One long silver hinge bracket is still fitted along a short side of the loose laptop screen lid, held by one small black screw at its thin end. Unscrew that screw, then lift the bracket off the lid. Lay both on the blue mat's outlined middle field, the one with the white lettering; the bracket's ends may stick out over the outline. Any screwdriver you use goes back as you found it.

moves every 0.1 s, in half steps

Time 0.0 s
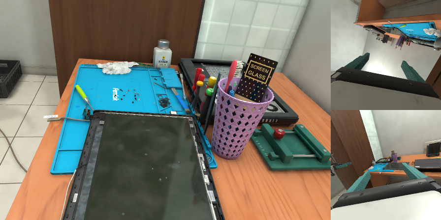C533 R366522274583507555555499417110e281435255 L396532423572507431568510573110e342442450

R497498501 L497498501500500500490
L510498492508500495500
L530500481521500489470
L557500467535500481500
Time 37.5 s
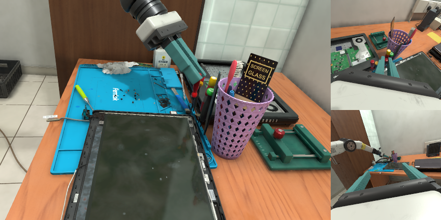C533 R366521274583507555555499417110e281435255 L523557372568561459449500414011e395486385

L497508501
L497508501498498499500
L497506501498484499500
L497506501500468500500
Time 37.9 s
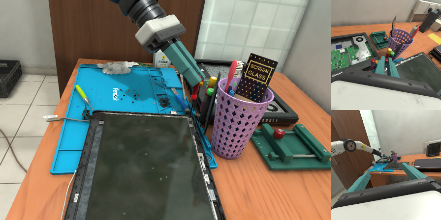C533 R365521274583507555555499417110e281435255 L523559372570560462453499412011e395485384

L498506499502462501500
L497506501499462502500
L496506502499462502500
L495506501500462500500
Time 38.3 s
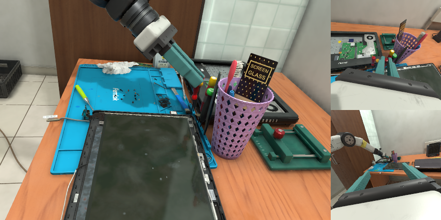C533 R366521274583507555555499417110e281435255 L524559373578561484480499402011e393476375

L495508501499462502500
L493508503499464502500e493526416
L493510503499466502500e487548398
L493508503499466502500e485570397
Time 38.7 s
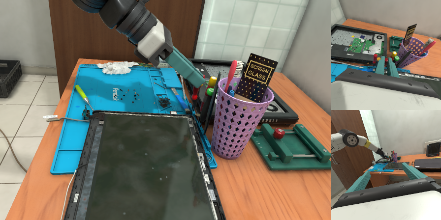C533 R365521274583507555555499417110e281435255 L524559373579561505507499400011e391479359

L493508503500468500500e483588405
L493508503500466500500e483600424
L495506501500464500500
L496506500502462501500
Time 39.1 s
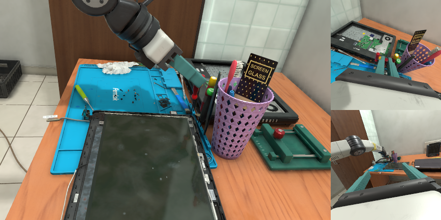C533 R365522274583507555555500417110e281435255 L524559374575561524532498405011e387497343

L494504499503464499500
L494498499501478498500
L496490500498498499500
L497488501497518501500
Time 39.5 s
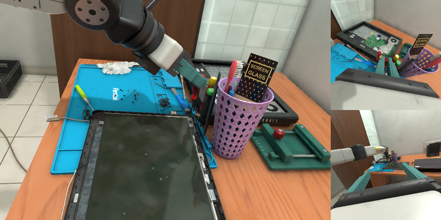C533 R365522274583507555555500417110e281435255 L523558373571561536546500411011e387505344

L497490501498532499500
L498494499500534500500
L495498501500534500500
L495500501500534500500e516424559
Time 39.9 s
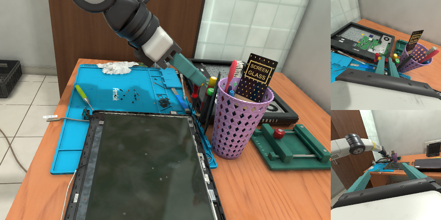C533 R366521274583507555555499417110e281435255 L523558374578561518523499403011e388489346

L498498499499534502500e519434577
L497498498501534503500
L495496497500536500500
L496496495500536500500
